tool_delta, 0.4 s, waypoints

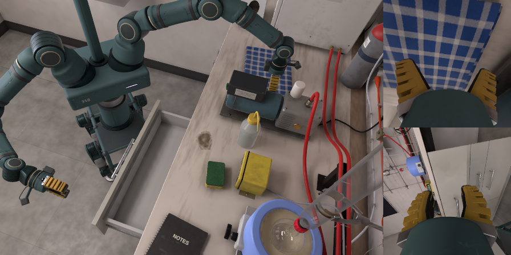R -435 1019 390, 92 26 -30, -25 96 8, 51. L 403 937 896, 0 100 0, -17 0 -99, 87. Camera 1876, 3 83 56, 100 -4 0

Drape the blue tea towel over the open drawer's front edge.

R499500501500500500499 L498495537500500502501
